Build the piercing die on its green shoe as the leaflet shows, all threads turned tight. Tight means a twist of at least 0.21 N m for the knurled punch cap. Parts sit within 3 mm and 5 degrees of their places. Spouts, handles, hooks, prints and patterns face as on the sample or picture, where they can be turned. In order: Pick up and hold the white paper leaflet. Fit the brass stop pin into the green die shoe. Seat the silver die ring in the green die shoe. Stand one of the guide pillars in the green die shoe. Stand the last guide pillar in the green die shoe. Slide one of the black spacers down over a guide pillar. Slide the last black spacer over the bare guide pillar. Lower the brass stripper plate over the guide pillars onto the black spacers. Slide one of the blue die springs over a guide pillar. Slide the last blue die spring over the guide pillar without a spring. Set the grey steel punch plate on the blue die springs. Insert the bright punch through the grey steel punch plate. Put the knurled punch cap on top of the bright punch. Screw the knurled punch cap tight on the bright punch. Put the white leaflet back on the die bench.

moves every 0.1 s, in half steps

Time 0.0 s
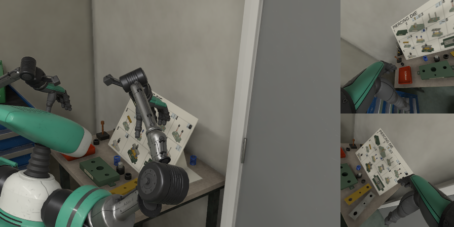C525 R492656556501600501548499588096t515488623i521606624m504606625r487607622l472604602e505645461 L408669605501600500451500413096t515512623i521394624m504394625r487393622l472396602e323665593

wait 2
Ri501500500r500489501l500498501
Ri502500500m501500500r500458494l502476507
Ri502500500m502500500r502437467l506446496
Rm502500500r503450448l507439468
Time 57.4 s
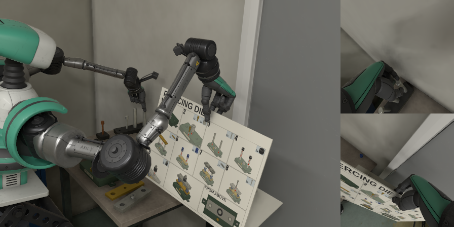C525 R538630521486598489579517559000t516539624i524550626m507552624r490543556l478542551e483632465 L482704701526596503510500400011t515472624i515436625m507457574r490460566l479461559e388638663

L498508499t500496500i500504500
Lt500496500i500504500
Li501505500
Lt500496500i501505500
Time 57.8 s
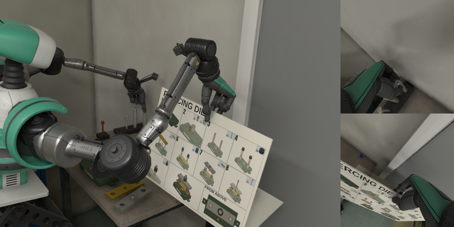C525 R538630521486598490579517559000t516539624i524550626m507552624r490543556l478542551e483632465 L482704701526596503510500400006t515469624i516440626m507457574r490460566l479461559e388638663

Lt500498499i500503499
Lt501492498i501508497m500500498r500500498l500500499
Lt502486495i502514494m500500497r500500497l500500497
Lt502485495i503515494m500500497r500500497l501500497
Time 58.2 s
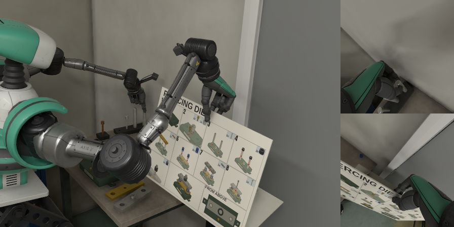C525 R538630521486598489579517559000t516539624i524550626m507552624r490543556l478542551e483632465 L482704701526596503510500400004t515468624i516442625m507457572r490460564l479461557e388638663

Lt502484495m500500497r500500497
Lm500500497r500500497l501499498
Lm500500497l500500498
Lm500500497r500500497l500500498
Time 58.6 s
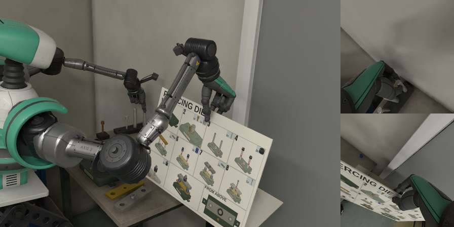C525 R538630521486598489579517559000t516539624i524550626m507552624r490543556l478542551e483632465 L482704701526596503510500400003t515467624i517442625m507456569r490460561l479461555e388638663

Lm500500497l500500498
Lm500500497r500499497l500499498
L497496501
Lm500500497r500499498l500499498
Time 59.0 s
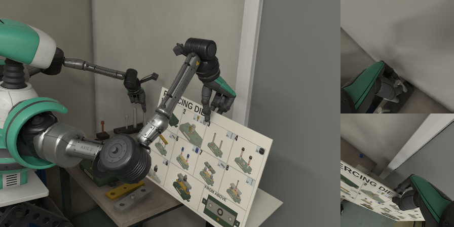C525 R538630521486598489579517559000t516539624i524550626m507552624r490543556l478542551e483632465 L482704702526596503510500400003t515467624i517442625m507456565r490459558l479460552e388638663

hold
L500496500
Lt503485495m500499499r500499499l500499499
hold
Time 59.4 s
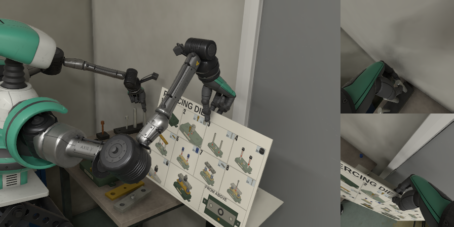C525 R538630521486598489579517559000t516539624i524550626m507552624r490543556l478542551e483632465 L482704702526596503510500400004t515467624i517442625m507456563r490459556l478459551e388638663

L498484499
L498462499500502500500r499498499e491476500
L493440486500506500500
L488422464500514500500
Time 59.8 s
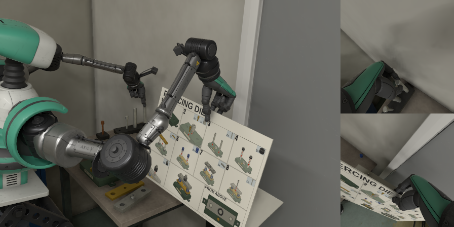C525 R538630521486598489579517559000t516539624i524550626m507552624r490543556l478542551e483632465 L481695699526597502507500400004t515467624i517442625m507455563r490457556l478458550e387634663

L482432439500518500500
L475458416500518500500
L472482399500518500500e461480508
L470492394500518500500
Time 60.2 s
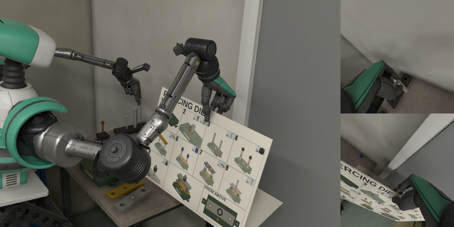C525 R538630521486598489579517559000t516539624i524550626m507552624r490543556l478542551e483632465 L476687681527596499493501400004t515467624i517442625m507455563r490457556l478458550e377629666

L470496392497518501500
L470496392497516501500
L470496392500516500500e491490500
L470496394500516500500e498486499
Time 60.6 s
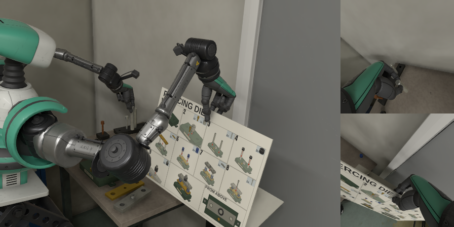C525 R538630521486598489579517559000t516539624i524550626m507552624r490543556l478542551e483631465 L470687658526596496481501402004t515467624i517442625m507455563r490457556l478458550e373627667

L470496394497518501500e503490497
L470496394497518501500e509494495
L471494394500516500500e519490493
L471496394500516500500e529490489
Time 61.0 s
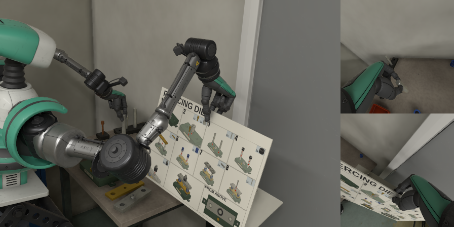C525 R538630521486598489579517559000t516539624i524550626m507552624r490543556l478542551e483632465 L464686635526596492469501405004t515467624i517442625m507455563r490457556l478458550e375625666

L472494393499518502500e534490489
L472494393499518502500e543488482
Rt509536480m498486492 L470496394500516500500e549484479
L471496396498516499500e555488472
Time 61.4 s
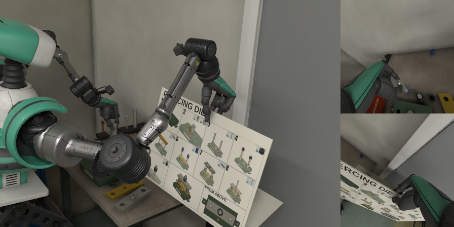C525 R538630521486598489579517559000t516539624i524550626m507552624r490543556l478542551e483631465 L457685611524596489457501410004t515467624i517442625m507455563r490457556l478458550e384622662

L472498397498518499500e557492471
L473510400499518502500t504485495e563494467
L478526419499516502500
L488544450500514500500
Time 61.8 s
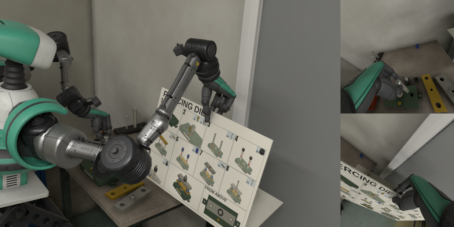C525 R538630521486598489579517559000t516539624i524550626m506552624r490543556l478542551e483632465 L452689592522597486446500416004t517467624i517442625m507455563r490457556l478458550e397622655

L493546477498510499500
L494538493498506499500
L497522501
hold
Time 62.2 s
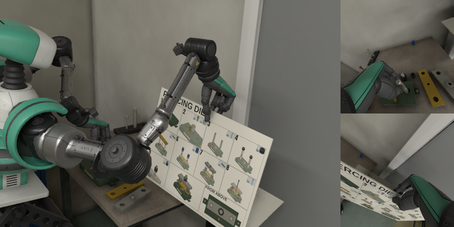C525 R538630521486598489579517559000t516539624i524550626m506552624r490543556l478542551e483632465 L452697591522596485443500418004t517467624i517442625m507455563r490457556l478458550e401626654

hold
hold
hold
hold
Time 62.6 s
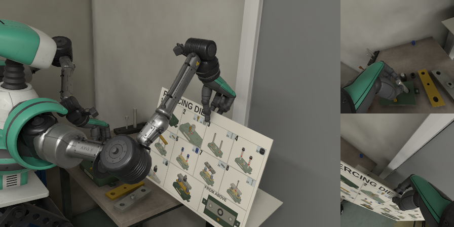C525 R538630521486598490579517559000t516539624i524550626m506552624r490543556l478542551e483632465 L452697590522596485443500418004t517467624i517442625m507455563r490457556l478458550e401626654

hold
hold
L503506497504500502500
L509512495505500503500t501485495
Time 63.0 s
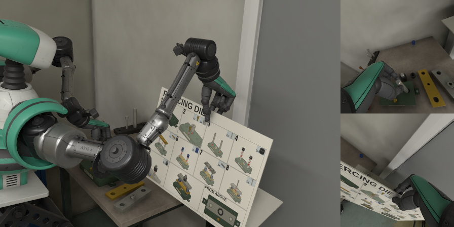C525 R538630521486598489579517559000t516539624i524550626m506552624r490543556l478542551e483632465 L452698590521597487443501418004t517467624i517442625m507455563r490457556l478458550e402626653

L507512494
L503512499
L500512500
L497510501
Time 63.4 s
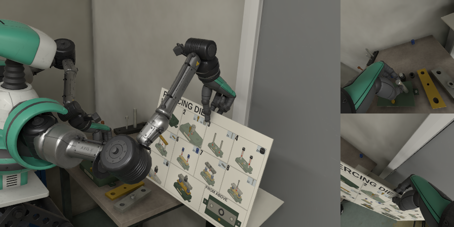C525 R538630521486598490579517559000t516539624i524550626m506552624r490543556l478542551e483632465 L453700590521597487443502418004t517467624i517442625m507455563r490457556l478458550e404628652

hold
hold
L498506499
hold
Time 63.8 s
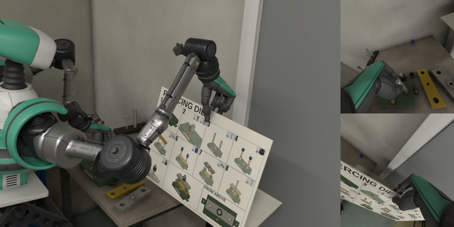C525 R538630521486598490579517559000t516539624i524550626m506552624r490543556l478542551e483632465 L453701590521597487443502418003t517467624i517442625m507455563r490457556l478458550e404628652

Lt502482494i502518493l500500501
L497510501t503472488i504527487m500500501r500500501
L498516499t504469486i506530485e507504494
Re497494497 L496518498e508502493
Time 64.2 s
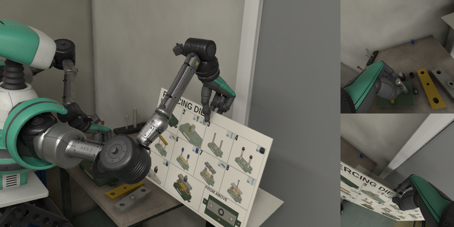C525 R537630521486598489579517559000t516539624i524550626m506552624r490543556l478542551e483632465 L454701590522597487443502418002t517466623i516442625m507455563r490457556l478458551e404628652

L496520498t503470486i506531484m500500499r500500499
hold
hold
hold
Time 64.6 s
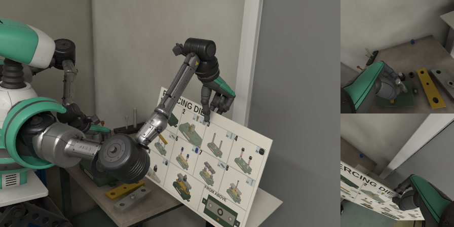C525 R537630521486599490579517559000t516539624i524550626m506552624r490543556l478542551e483631465 L453702589522597488443502418002t517465623i516442625m507455563r490457556l478458551e405628651

hold
L496524500
L496532500
L496536500
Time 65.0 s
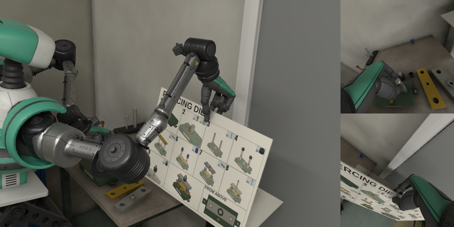C525 R537630521486599490579517559000t516539624i524550626m506552624r490543556l478542551e483631465 L454703590523597488443503418002t518465623i516442625m507455562r490457556l478458551e405629651

L496536500
L496530500
hold
hold
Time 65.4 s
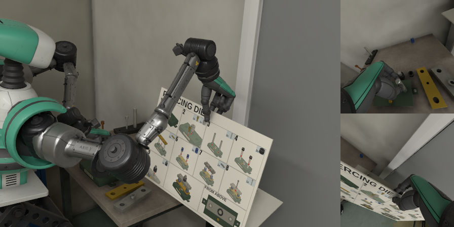C525 R537630521486599490579517559000t516539624i524550626m506552624r490543556l478542551e483631465 L454705590523597488443503418002t518465623i516442625m507455562r490457556l478458551e406630651

hold
L496512500500500504500t500484495i503517494
L496502500t500501500i500501500
L496500500i500499500
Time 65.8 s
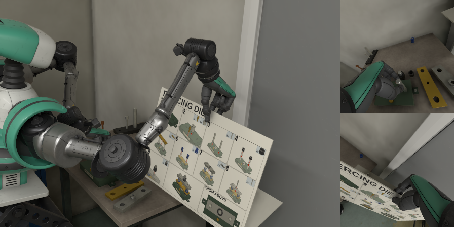C525 R538630521486598490579517559000t516539624i524550626m506552624r490543556l478542551e483631465 L453705590521597488444502417004t518467624i516440626m507455562r490457556l478458551e405630651

L496500498t500501500i499499500
Lt500501500i500499500
Lt500502500i500498500
L497500501t499506500i500494499m500501504r500502504l501502502
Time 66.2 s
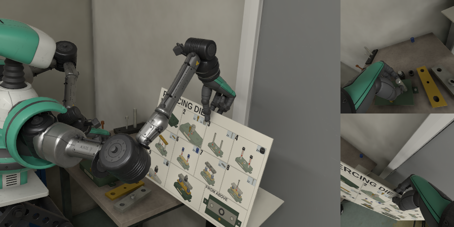C525 R538630521486599490579517559000t516539624i524550626m506552624r490543556l478542551e483631465 L453705589521597488443502418008t518469624i516437626m507455563r490457556l478458551e406630651

Lt498506500i499493499r500501503l500501502
Lt498504501i499495500m499501509r500502507l501502506
hold
L500494500m500500506r500500504l501500502
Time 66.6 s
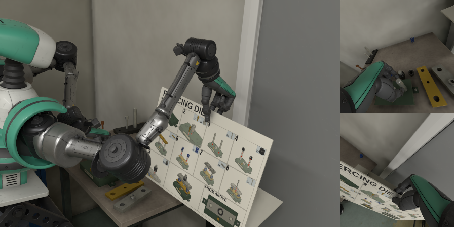C525 R538630521486598490579517559000t516539624i524550626m506552624r490543556l478542551e483631465 L453705590521597488443502418015t516474624i515431625m506457571r490459563l478461557e405630651

L498474499t499500500i500501500m500500502r500500502l501500502
L498454504m500500502r500500502e485470504
L503438523501494503500l500500502
L509436548503488503500i500501500m500499501r500500502
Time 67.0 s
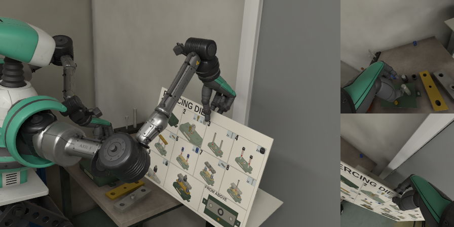C525 R538630521486598490579517559000t516539624i524550626m506552624r490543556l478542551e482630464 L454694593520597489446502416015t515474624i515431625m506457574r490459565l479461559e402624653

L512458578504486506500m500499501l500500501
L519482599502486505500
L519494608501486507500
L519496608502486505500e439498527
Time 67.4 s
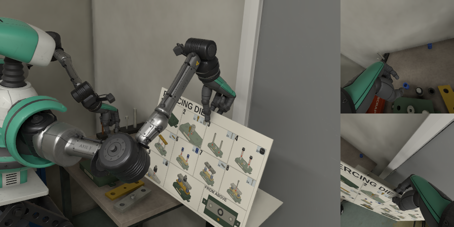C525 R538630521486598490579517559000t516539624i524550626m506552624r490543556l478542551e482631464 L458690614516598492455500411015t515474624i515432625m506456574r490459566l479461559e389623660

L519494608504486506500e448500522
L520494606504486506500e457506518
L522492607502486505500e464500512
L520498606502486505500e471506511
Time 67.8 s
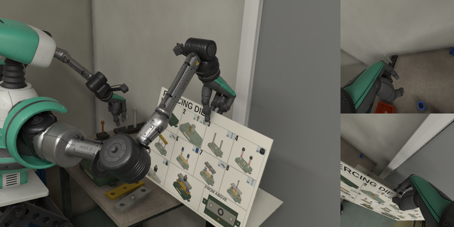C525 R538630521486598490579517559000t516539624i524550626m506552624r490543556l478542551e483631465 L462689635513599495463500407015t515474624i515432625m506456574r490459566l479461559e379623664

L519494608502486505500e480504506
L519496608502484505500e489506504
L521494608502486505500e495502502
L520496606502486505500
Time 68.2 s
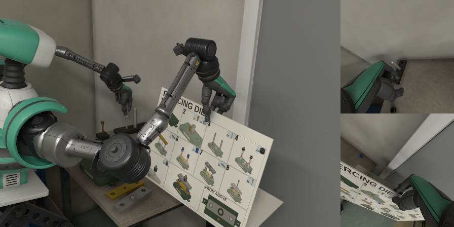C525 R538630521486598490579517559000t516539624i524550626m506552624r490543556l478542551e483631465 L467688661508600497474500403015t515474624i515432625m506456574r490459566l479461559e376624665

L520496606502486505500
L520496606502486505500
L522494607502486505500
L520498600502486505500e533502491
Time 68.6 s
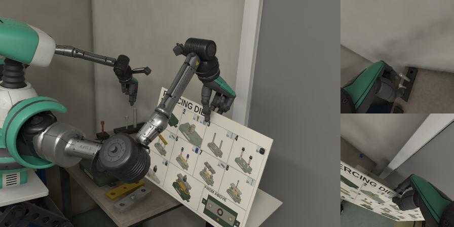C525 R538630521486598490579517559000t516539624i524550626m506552624r490543556l478542551e483631465 L471687682504600499484499401015t515474624i515432625m506456574r490459566l479461559e379626665

L516514580502488505500
L512528556502488505500
L507530527
L503526508502496501500
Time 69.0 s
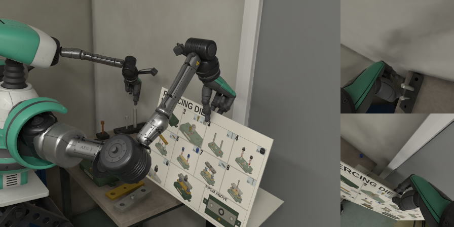C525 R538630521486598490579517559000t516539624i524550626m506552624r490543556l478542551e483632465 L474693695500600499492499400015t515474624i515432625m506456574r490459566l479461559e386629663

L500514500
L499506497
hold
hold
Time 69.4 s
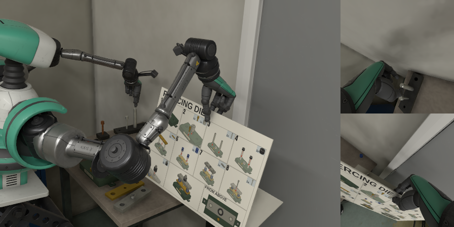C525 R538630521486598490579517559000t516539624i524550626m506552624r490543556l478542551e483631465 L474694695500600500492500400015t515474624i515432625m506456574r490459566l479461559e386630663

hold
L493512501
L488526503
L489536504
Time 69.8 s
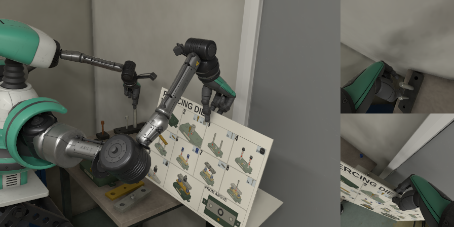C525 R538630521486598490579517559000t516539624i524550626m506552624r490543556l478542551e483632465 L472698695500600500492500400015t515474624i515432625m506456574r490459566l479461559e386631663

L497538503t500497500i500503500
L499530502t500495500i500505500
L500518500i500505500
L498508499t500496500i500506500
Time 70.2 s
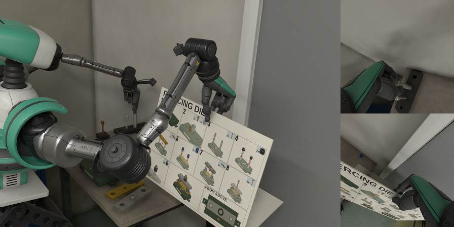C525 R538630521486598490579517559000t516539624i524550626m506552624r490543556l478542551e483632465 L472704696500600500492500400008t515469624i515437626m506456574r490459566l479461559e386634664

L498502499t500496500i500506500
Lt500496500i501506500
Lt500499499i500502499
Lt500494498i501507497m500500499r500500499l500500499
Lt501487496i502513495m500500497r500500497l501500497
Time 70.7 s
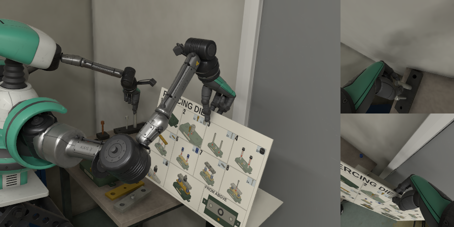C525 R538630521486598490579517559000t516539624i524550626m506552624r490543556l478542551e483632465 L472704696500600500492500400005t515468624i516440625m506456574r490459566l478461559e386634664

Lt502484495i503515495
Lm500500497r500500497l501499497
Lm500500497r500500497l501500498
Lt501485495m500500497l500500498
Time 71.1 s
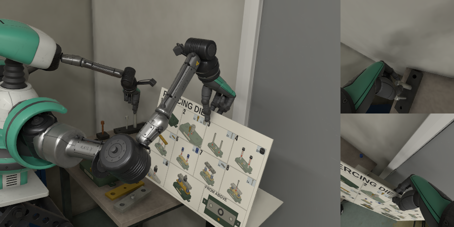C525 R538630521486598490579517559000t516539624i524550626m506552624r490543556l478542551e483632465 L472704696500600500492500400003t515467624i517441625m506456570r490459562l479460556e386634664

Lm500500497r500500497l500500498
hold
L498494499t502485495m500500497r500499497l500499498
L498478499
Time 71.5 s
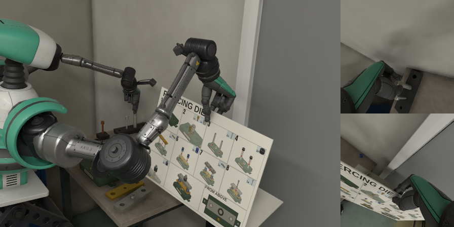C525 R538630521486598490579517559000t516539624i524550626m506552624r490543556l478542551e483632465 L472704696500600500492500400003t515467624i517441625m506456567r490459559l479460553e386634664

L500456500m500500497r500499497l500499498e496478498
Ri492477488 L498436499e495468497
L498422499m500499498r500499498l500499499
L498426499
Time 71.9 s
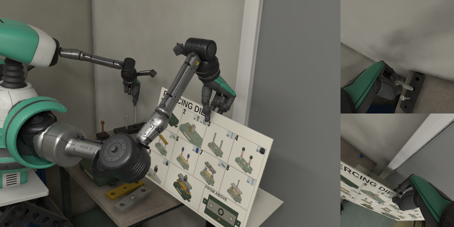C525 R538630521486598490579517559000t516539624i524550626m506552624r490543556l478542551e483631465 L472692696500600500492500400003t515466624i517441626m506456564r490458557l478459551e385628663

L498438499
L497456501
L497472501
L498486499
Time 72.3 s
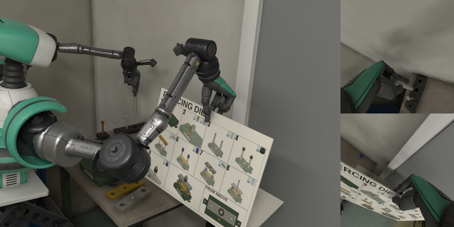C525 R538630521486598489579517559000t516539624i524550626m506552624r490543556l478542551e483631465 L472682696500600500492500400004t515466624i517441626m506455563r490458556l478458551e384625663

hold
L500498500t503486495m500500499r499499500
hold
hold
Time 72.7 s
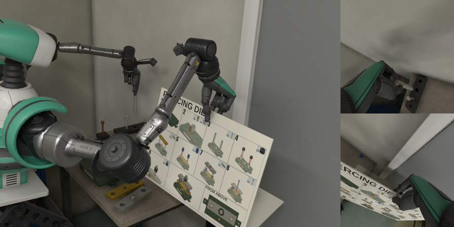C525 R538630521486598490579517559000t516539624i524550626m506552624r490543556l478542551e483631465 L472682696500600500492500400004t516466624i517441626m507455563r490457556l478458551e384625663

B498497500
B495493500
B492488500
B488482500
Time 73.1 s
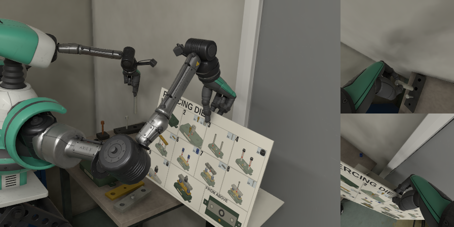C525 R538630519486598489579518559000t516539624i524550626m506552624r490543556l478542551e483631461 L472682693500600500492500400004t516466624i517441626m507455563r490457556l478458551e384625660

B485477500
B482473500
B479470499
B477466499
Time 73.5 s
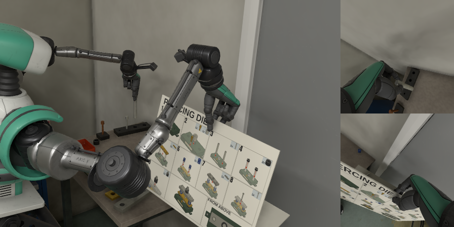C525 R538630504486598489579517559000t516539624i524550626m506552624r490543556l478542551e483631448 L473682679500600500492500400004t516466624i517441626m507455563r490457556l478458551e385625646

B475463500
B474460500
B472459500
B472458500
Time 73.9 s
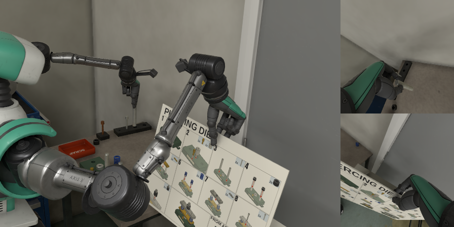C525 R539630484486598489579517559000t516539624i524550626m506552624r490543556l478542551e484631427 L474682658500600500492500400004t516466624i517441626m507455563r490457556l478458551e386625626

B471457500
B471457499
B472459499
L498496499 B473460500
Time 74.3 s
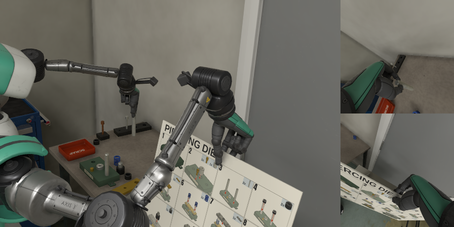C525 R540630461486598490579517559000t516539624i524550626m506552624r490543556l478542551e485631405 L475682636500600500492500400004t516466624i517441626m507455563r490457556l478458551e386625604

B474462500
B476464500
B479468499
B481472500
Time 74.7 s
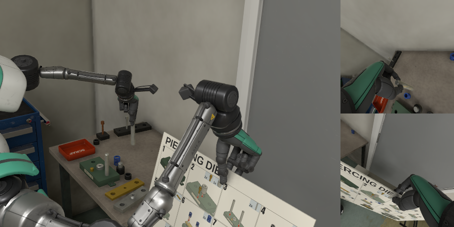C525 R540630442486599490579517559000t516539624i524550626m506552624r490543556l478542551e485631386 L476681617500600500492500400004t516466624i517441626m507455563r490457556l478458551e387625585

B484476500
Lt503486496i501515494 B487480500
B490485500
B493491500
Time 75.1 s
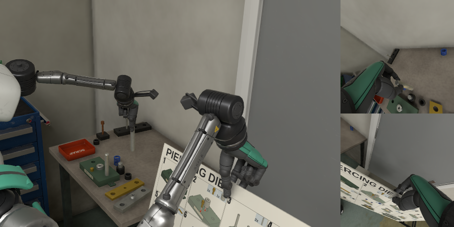C525 R541630431486598490579517559000t516539624i524550626m506552624r490543556l478542551e486631376 L476681606500600500492500400004t518467624i516441625m507455563r490457556l478458551e388625574

B497496500
hold
hold
Lt499485495
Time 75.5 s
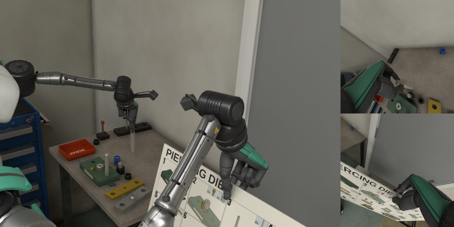C525 R541630431486598490579517558000t516539624i524550626m506552624r490543556l478542551e486631374 L476682606500600500492500400004t519467624i516442625m507455563r490457556l478458551e388625573

hold
hold
hold
hold
